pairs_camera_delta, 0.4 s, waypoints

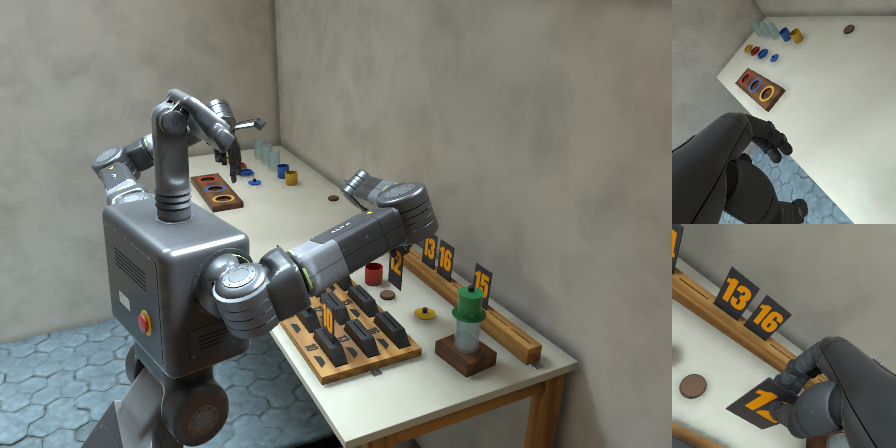R 154 70 1517, 4 91 41, 91 -21 36, 0, tips 15 39 124, 24 53 126, 7 53 125, -10 42 56, -22 41 51. L -295 -144 1753, 1 92 40, 8 39 -92, 49, tips 15 -15 125, 24 -79 126, 6 -78 125, -10 -40 66, -21 -39 60. Base. Camera 850, -1 -92 -40

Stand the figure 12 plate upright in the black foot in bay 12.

R: position x=-130 y=+7 z=-5 rotation rx=+0.0 ry=+0.1 rz=+0.0 thumb thumb_x=+1 thumb_y=+8 thumb_z=-3 index index_x=-1 index_y=-3 index_z=-2 middle middle_x=+0 middle_y=-4 middle_z=-2 ring ring_x=+0 ring_y=+0 ring_z=+0 little little_x=+1 little_y=-1 little_z=+1 | L: position x=+0 y=+0 z=+0 grip=-1 thumb thumb_x=+0 thumb_y=+0 thumb_z=+0 index index_x=+0 index_y=+0 index_z=+0 middle middle_x=+0 middle_y=+1 middle_z=+0 ring ring_x=+0 ring_y=+0 ring_z=-1 little little_x=+0 little_y=+0 little_z=+0 | base forward=+0 left=+0 turn_left=+0.0
